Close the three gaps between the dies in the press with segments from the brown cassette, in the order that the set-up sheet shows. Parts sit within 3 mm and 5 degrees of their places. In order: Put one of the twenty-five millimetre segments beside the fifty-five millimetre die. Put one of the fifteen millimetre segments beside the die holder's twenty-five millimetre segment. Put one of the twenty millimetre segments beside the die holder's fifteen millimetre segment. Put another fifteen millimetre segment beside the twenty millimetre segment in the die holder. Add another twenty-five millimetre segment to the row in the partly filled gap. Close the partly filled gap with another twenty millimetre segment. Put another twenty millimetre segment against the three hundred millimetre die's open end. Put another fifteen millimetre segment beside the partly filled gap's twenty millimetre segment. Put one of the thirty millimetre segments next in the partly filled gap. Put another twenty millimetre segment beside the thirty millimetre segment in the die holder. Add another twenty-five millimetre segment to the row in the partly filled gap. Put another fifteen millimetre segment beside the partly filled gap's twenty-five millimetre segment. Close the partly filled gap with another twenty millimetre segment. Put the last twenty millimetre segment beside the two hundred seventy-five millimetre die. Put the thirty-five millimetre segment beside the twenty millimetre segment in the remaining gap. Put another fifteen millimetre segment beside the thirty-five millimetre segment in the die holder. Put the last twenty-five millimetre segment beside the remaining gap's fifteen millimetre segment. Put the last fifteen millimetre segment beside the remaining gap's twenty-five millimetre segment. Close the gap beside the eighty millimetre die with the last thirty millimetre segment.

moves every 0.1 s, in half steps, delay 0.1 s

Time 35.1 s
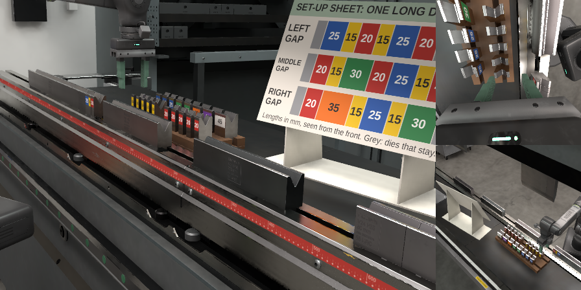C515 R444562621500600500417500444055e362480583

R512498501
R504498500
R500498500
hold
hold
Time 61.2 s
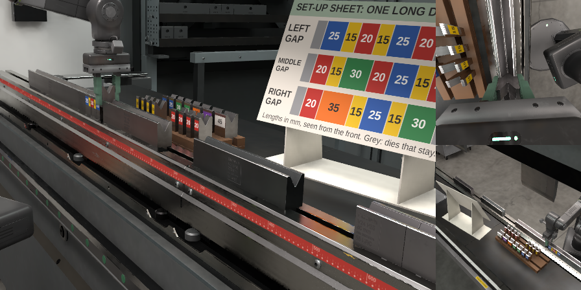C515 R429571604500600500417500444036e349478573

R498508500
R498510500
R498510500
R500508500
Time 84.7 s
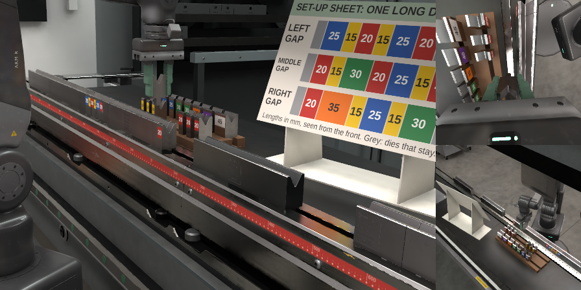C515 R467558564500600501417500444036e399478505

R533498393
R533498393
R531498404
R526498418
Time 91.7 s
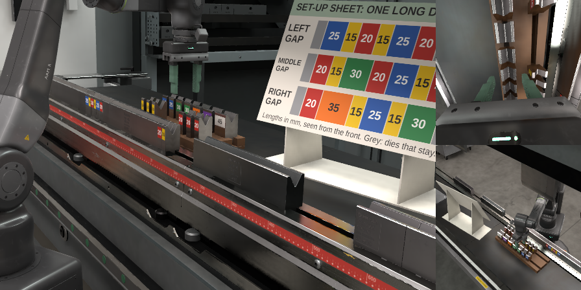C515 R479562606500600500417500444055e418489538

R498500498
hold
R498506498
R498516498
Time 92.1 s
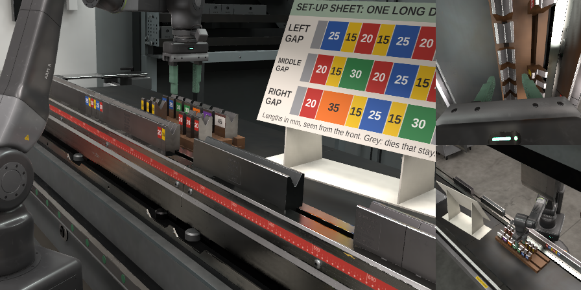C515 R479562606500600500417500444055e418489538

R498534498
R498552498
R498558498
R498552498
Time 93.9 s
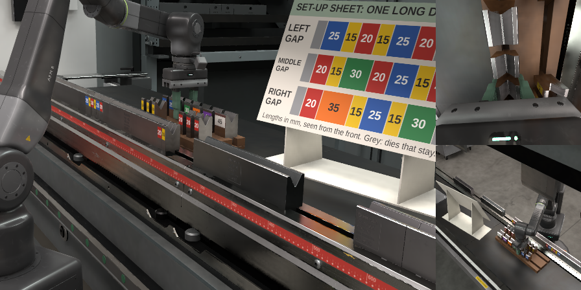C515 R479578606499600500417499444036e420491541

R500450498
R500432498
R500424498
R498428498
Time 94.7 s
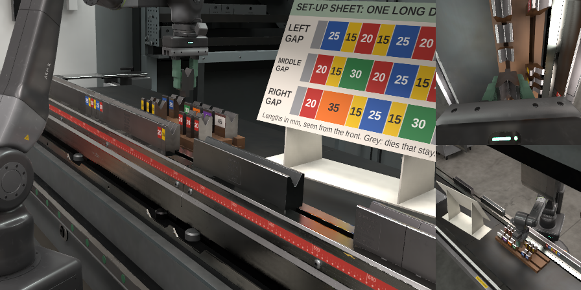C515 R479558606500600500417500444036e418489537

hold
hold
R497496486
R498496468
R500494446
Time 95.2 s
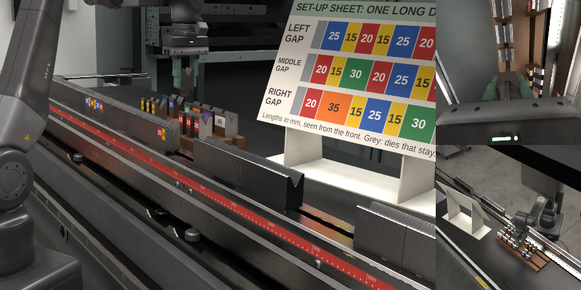C515 R479558604499600500417499444036e417487535

R501496428
R500496412
R499496404
R501494400
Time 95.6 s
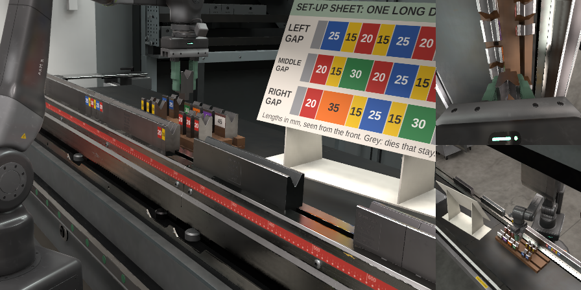C515 R479558591499600500417500444036e414484527

R501496400
R501496400500500498500
R499496398
R499494398
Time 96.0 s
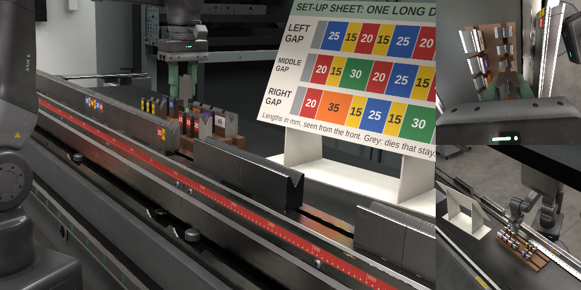C515 R479558566500600501417500444036e406479510

R501496400
R501496400
R499496402
R500496412
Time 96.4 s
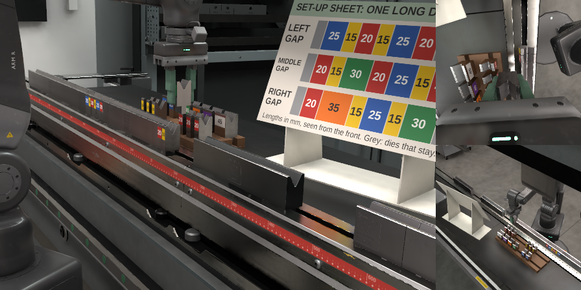C515 R480558547500600501417501444036e400478503

R501496424
R500502442
R499512460
R500530476
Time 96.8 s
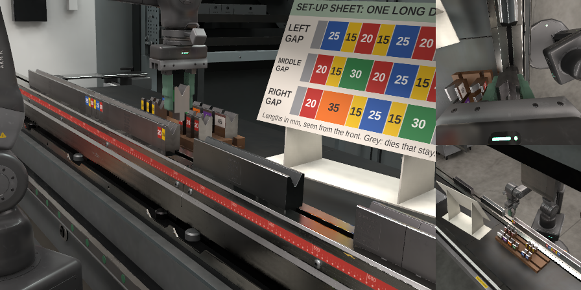C515 R479559529500600501417501444036e395478498

R501546486
R500550494
R498548500
R498534502
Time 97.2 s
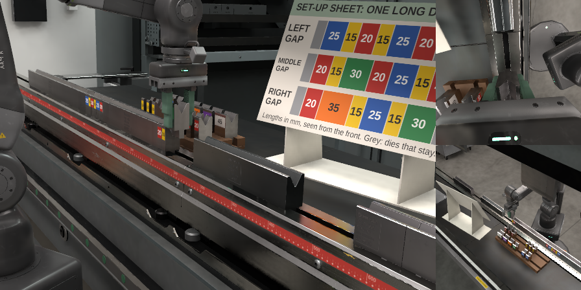C515 R480568527500600500417500444036e397478499

R498520500
R498508500
hold
hold
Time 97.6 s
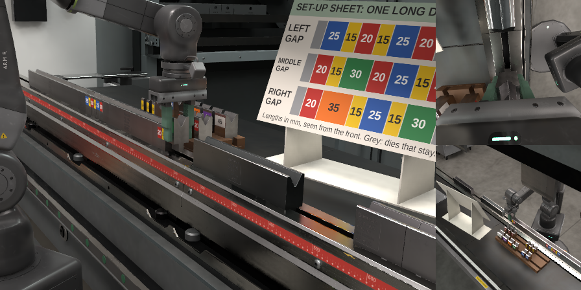C515 R480574527500600500417500444036e399478500

hold
hold
hold
R500496502
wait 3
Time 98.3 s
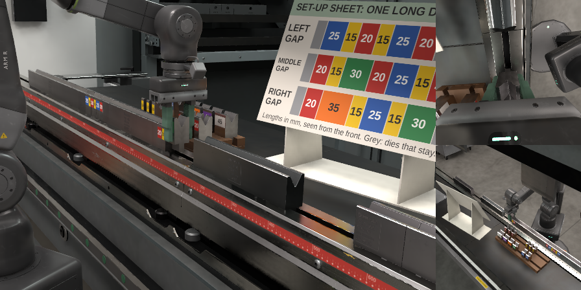C515 R480574527500600500417500444036e399478501

R496500500
R496502502
R496504502
R498506502
R496508502
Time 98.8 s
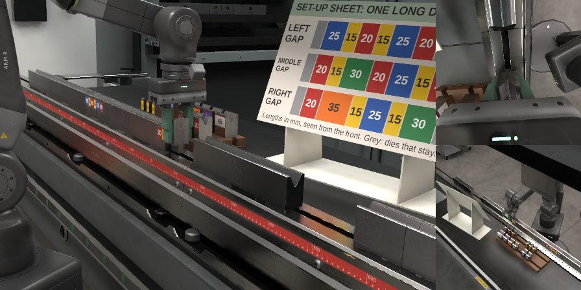C515 R479575528500600500417500444036e399478501

R496508504
R496508504
R496508502
R496508502
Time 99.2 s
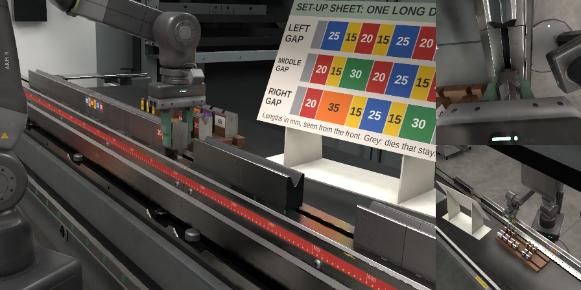C515 R479577528500600500417500444036e400478501

R498506502
R498506500500500500519
R498504500
hold
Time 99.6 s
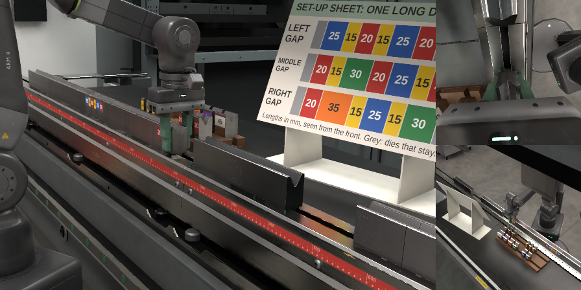C515 R479580529500600500417500444036e401478502

hold
hold
hold
R500480500
R500460500
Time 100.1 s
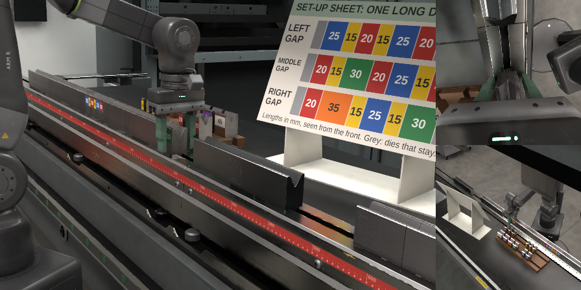C515 R479578529500600500417500444055e400478502

R498442500
R498434502
R499442514
R502456532
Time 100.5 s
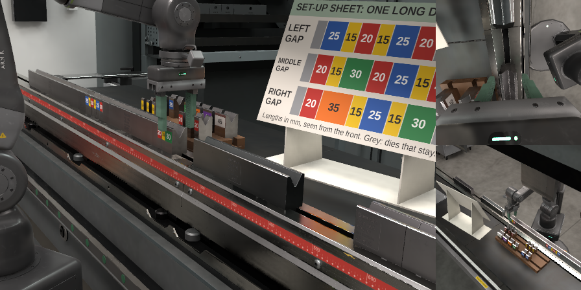C515 R479565530500600500417501444055e396478499

R504474558
R507488578
R509496596
R509500604
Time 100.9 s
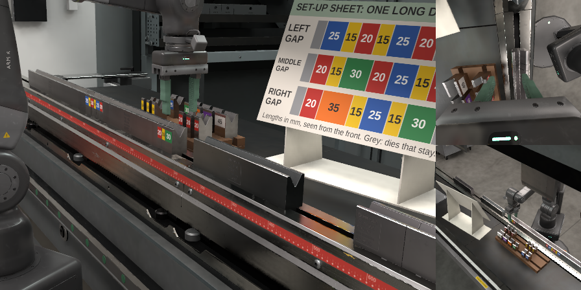C515 R480562546500600500417500444055e402478504

R509500598
R508500586
R504500564
R503500544
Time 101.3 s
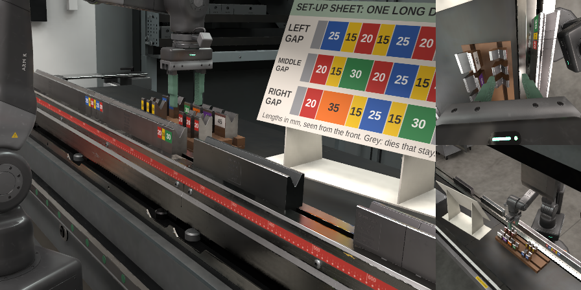C515 R482562563500600499417500444055e408480511

R502498526
R499500514
R498498506
hold
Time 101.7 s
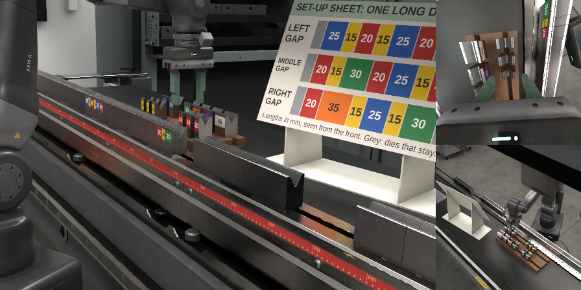C515 R483562568500600500417500444055e410481515

hold
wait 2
R500512498
R500528496
R500544498
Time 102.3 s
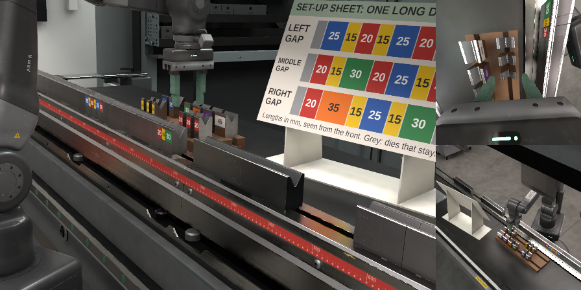C515 R483564568500600500417500444055e410481515

R498556498
R498556498
R498546498
R498530500
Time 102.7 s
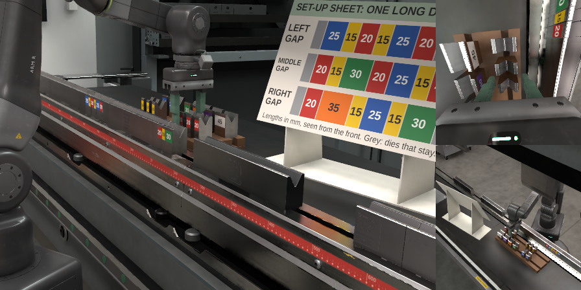C515 R483576568500600500417500444055e413482518

R498516500
R500506498
hold
hold
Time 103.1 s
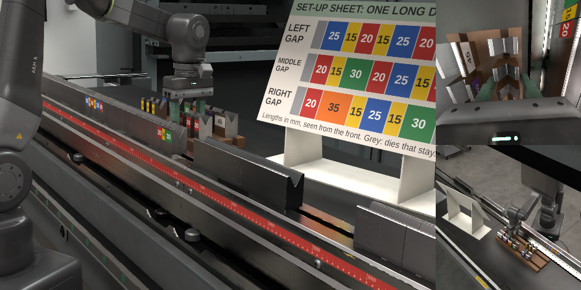C515 R483579568500600500417500444055e414482519

R498498500500500500460
R498498500500500500460
R498500500500500500460
hold
R498498498500500500460
R498498498500500500490
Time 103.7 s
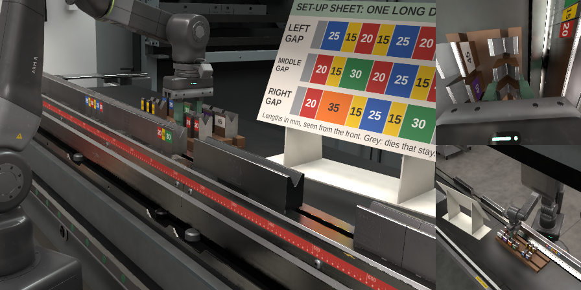C515 R483579568500600500417500444036e414482519

R498496498500500500490
R498486500500500500490
R500472500
R500452498
R498436498
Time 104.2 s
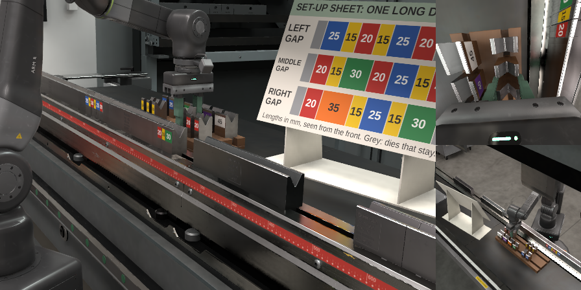C515 R483573568500600500417500444036e413482518

R498426500
R498430500
R498448498
R498466498
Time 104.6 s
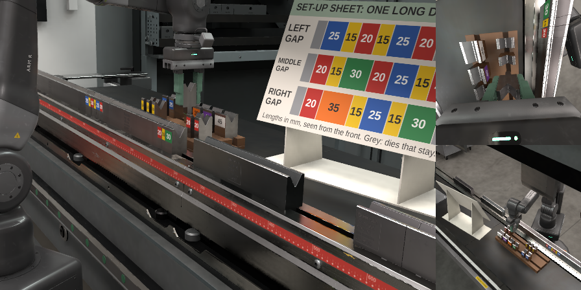C515 R483561568500600500417500444036e410481515

R500482498
R500492500
hold
hold
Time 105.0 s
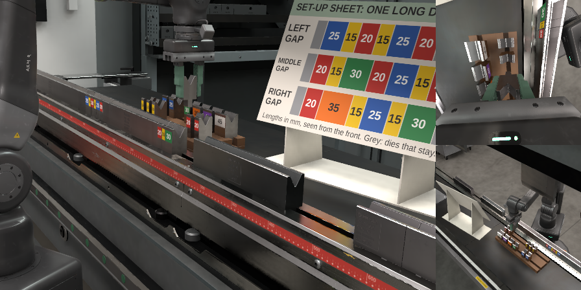C515 R483558568500600500417500444036e410480515

R499498484
R498498468
R498496446
R499496430
R500496414
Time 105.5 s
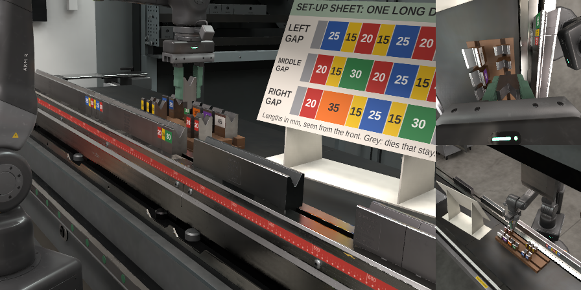C515 R483558560500600500417500444036e406479509

R501498404
R501498400
R501496402
R500496412
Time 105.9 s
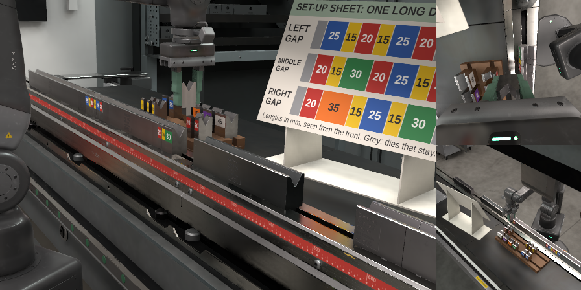C515 R483558539500600501417500444036e400478502

R501498424
R500504442
R499514460
R498530476
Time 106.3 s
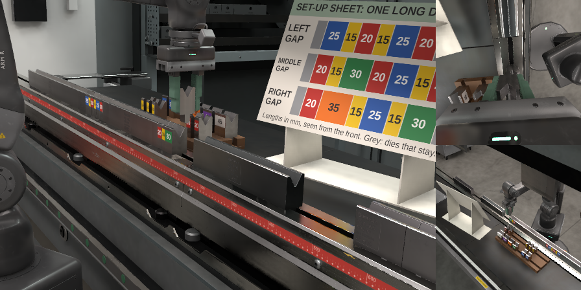C515 R483558525500600501417500444036e397478499

R499546486
R500552494
R500548498
R498536500
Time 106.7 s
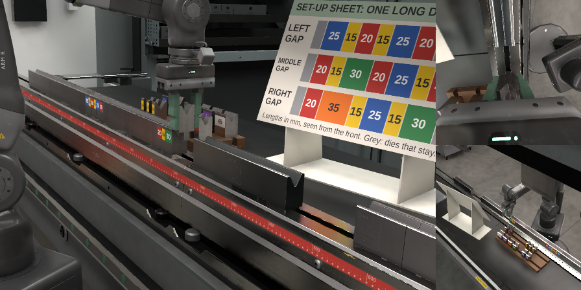C515 R484568521500600500417500444036e399478500

R498522500
R498508500
hold
R498498500
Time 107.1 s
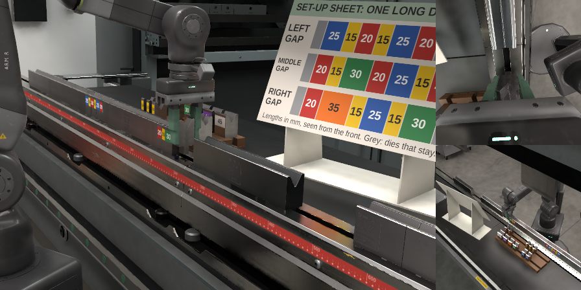C515 R483574521500600500417500444036e401478501

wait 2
R498500502
R498504504
R496508504
R496510502
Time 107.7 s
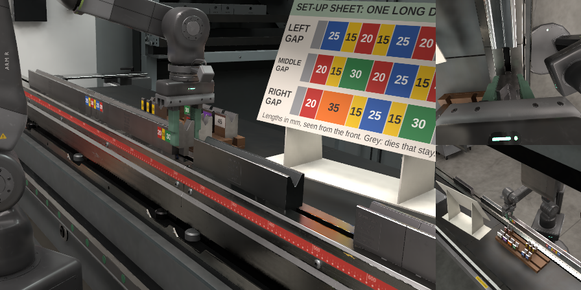C515 R483575522500600500417500444036e401478501

R496508502
R496508504
R496508504
R496508504
